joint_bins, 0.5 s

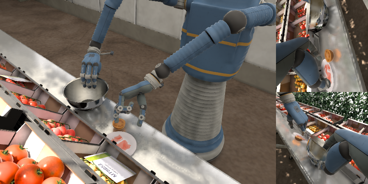R joints 111 30 -16 83 -72 68 26, 776 -503 933, 50 30 -81, 70 41 58, 19, tips 27 57 195, 37 99 198, 7 105 198, -22 106 194. L joints 100 -13 36 60 -142 -23 53, 916 -146 928, 68 27 -68, -38 93 0, 62, tips 27 -14 198, 27 -135 200, 11 -70 120, -18 -64 107. Torso joints 341. Camera 1615 334 1731, -69 -42 -59, -53 84 3

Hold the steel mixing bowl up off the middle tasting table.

126 128 128 126 128 128 129 56 127 120 131 128 132 129 128 129 130 128 128 128 128 128 128 128 128 128 128 104 128 128 128 128 128 128 128 128 128 128 128 128 128
